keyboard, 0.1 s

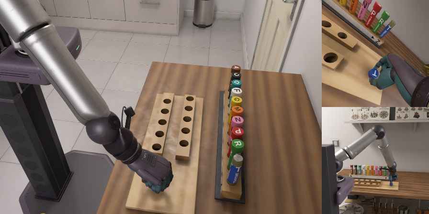R -16 650 438, 0 100 0, 98 0 -19, 16, tips 15 25 124, 15 68 125, 6 44 69, -10 40 62, -21 39 56. Base. Camera 685, 0 65 76, 100 1 0

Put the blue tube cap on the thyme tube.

> d8 r14 x15
